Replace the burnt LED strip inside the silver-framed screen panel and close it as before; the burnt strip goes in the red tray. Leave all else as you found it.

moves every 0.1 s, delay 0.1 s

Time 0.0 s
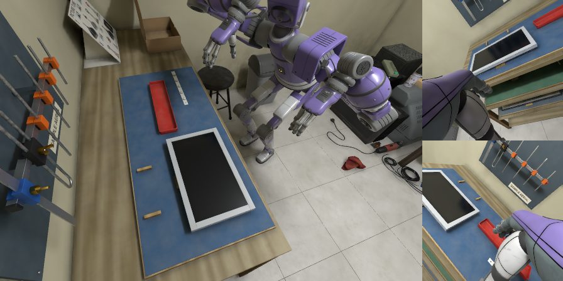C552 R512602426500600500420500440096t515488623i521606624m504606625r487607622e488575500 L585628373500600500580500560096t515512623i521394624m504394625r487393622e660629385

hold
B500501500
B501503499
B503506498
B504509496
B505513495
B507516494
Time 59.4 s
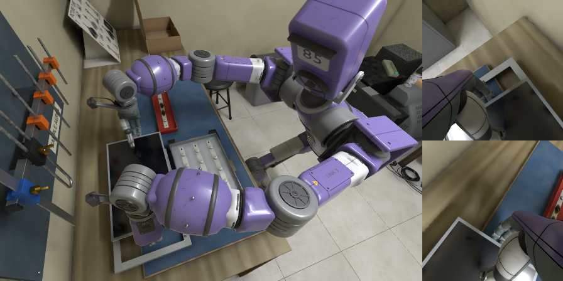C552 R433643357514584448470554579045t515517624i521578625m504576625r488578621e492600410 L457643290477584550475446580045t515483624i521423625m504424625r487423622e537596283

hold
R505498499 L503499502
R509498500i500494499r500497500 L508499503
R516499501 L516498505r501502499
R524499502 L523498506e516494477
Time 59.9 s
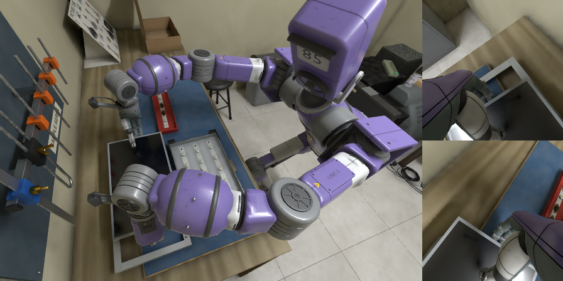C552 R435643358514584448470554579044t515517624i521576625m504576625r488577622e492600412 L459643290477584550475446580044t515483624i521423625m504424625r487423622e538596281

R533498504 L532498507e523494471
R539497506e504500534 L539498508e527495469
R543498506i500496500r500498499e505499533 L542499509e529497472
R545497506 L544498509e528496474
R545498507 L544498509r499503500
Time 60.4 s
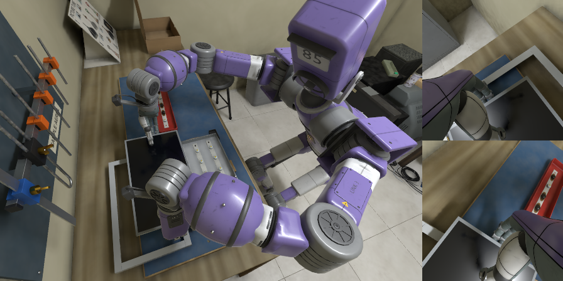C552 R451643361514584448470554579043t515517624i521575625m504576625r488576622e493601428 L475643294477584549475446580044t515483624i521424625m504424625r488423621e551593267

R544497507 L544498508
R544498507i500496500 L544499509
R544498506 L543499509r500502500
R539498506i500497499 L539498508
R535499505 L534499507i500504500e519498489
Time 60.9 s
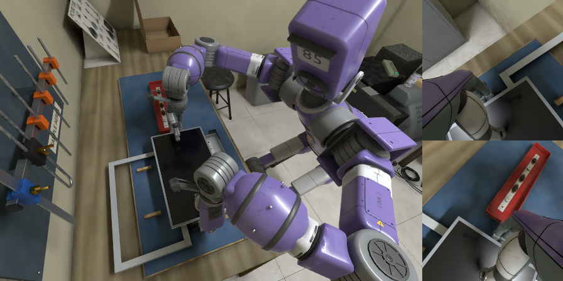C552 R473642365514584448470554579044t515517624i521576626m504576625r488577621e496602440 L497643298477584550475446580044t515483624i521424625m504424625r487424621e566594257

R527503504 L526503505r500501500e515499492
R519507503r500498500 L518507504e510501495
R511509501 L510509502i500504499r501501500
R505507500 L505507501
R501504499i500497500 L502505501i500503499
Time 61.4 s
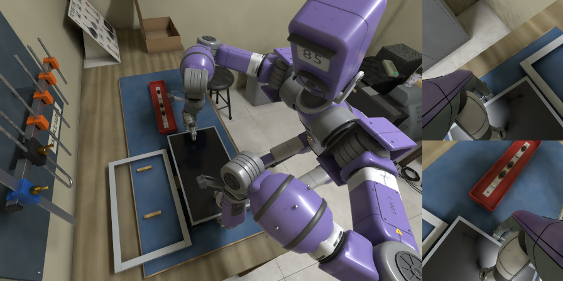C552 R485645368514584448470554578044t515517624i521576625m504576625r488577621e498603445 L509645301477584550475445580044t515483624i521424625m504424625r487424622e573594253

hold
hold
Li500503500
R500500500 L500499501500500499500
R500504500500500498500i500497500 L499502501501500497500r500501500
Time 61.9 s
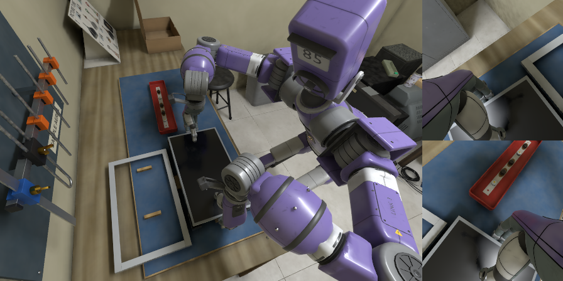C552 R486646368515584448470554578044t515517624i521576625m504576625r487577621e498604445 L510647301477584550475445580044t515483624i521424625m504424625r488423622e573595253

R500507500500500496500r500498500 L499505501501500496500
R500507500 L499507501
R500506500500500498500e500499500 L500505501i499504500r499501499
R500504500 L500504501
R500504499 L500504500
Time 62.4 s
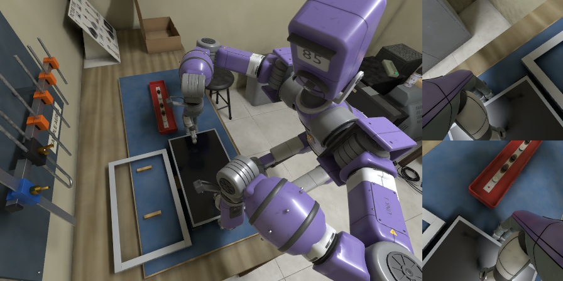C552 R486649368518583448472555579044t515517624i521577625m504576625r487577622e498605445 L509649301480584551472446579044t515483624i521423625m504424625r488423622e572596253

R500504499 L500504500500500499500
R500504500 L500504500
R500500502 L501502499
R500498503 L501500497r501501500
R499498505r500499500 L502500495r501501500
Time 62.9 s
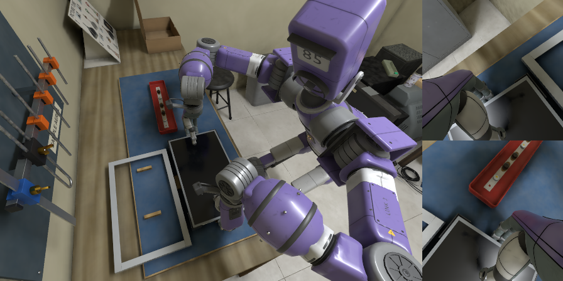C552 R485651368518583448472555579043t515517624i521575625m504576625r487576622e498606445 L509651301481584551472446579043t515483624i521425625m504424625r487423621e572597253

R498499508 L503500492i501501500m500499500
R497499509i500499500 L503499491
R497498509 L503499492i500498500
Ri500501500r500501500 L502499495i500497500r500499500
Ri500502500 L501500498
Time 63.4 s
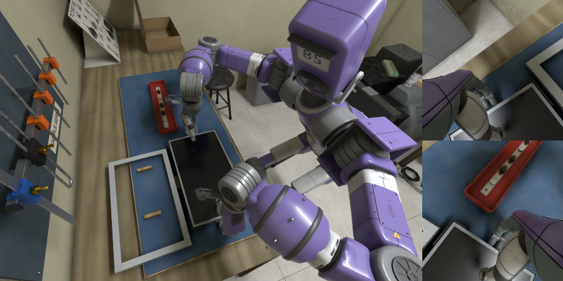C552 R484650372518583448472555578042t515517624i521574625m504576625r488575622e499606448 L511651297481584551472446579043t515483624i521426625m504424625r488424621e575598252

R500500500i500502500
hold
R500499500i500501500 L500499500
R499494501501500501500 L500494499499500501500
R498488502502500502500 L499487498498500501500
R494482501503500503500 L495481494496500501500
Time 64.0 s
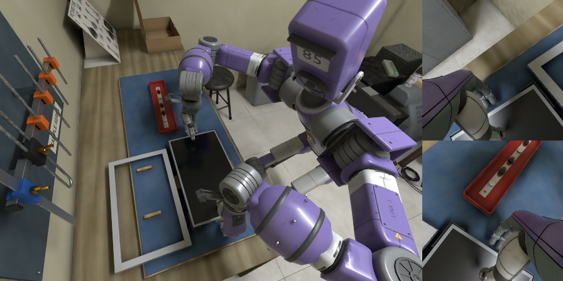C552 R484649372518584448472555579044t515517624i521576625m504576625r487576622e499605449 L511650297481584550472446580044t515483624i521424625m504424625r488423621e575597252

R487480498504500504500e496482488 L489478491495500501500e494486504
R474486491504500503500e493480480 L477484486496500500500e487488507
R464494484503500502500e490487473 L465493482497500499500e480493510
R455500479503500501500e488494466 L455500478498500499500
R452501477502500501500e488496461 L452501476497500500500
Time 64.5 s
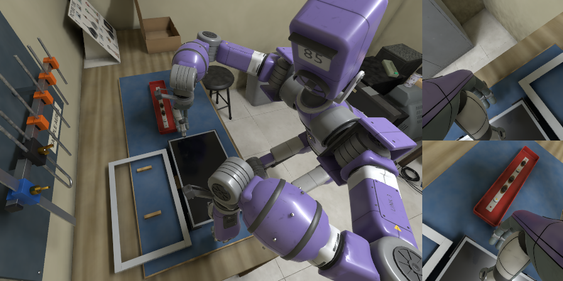C552 R474642369514587453469549582044t515517624i521576625m504576625r487576622e497598441 L502642290481587545472451583044t515483624i521424625m504424625r488423621e570592255

R451501476502500501500 L451501476497500500500
R450501475502500502500 L449501475497500500500
R450503476503500502500 L450502476497500500500
R452503477 L452502477497499500500
R461508480502501502500 L461507481
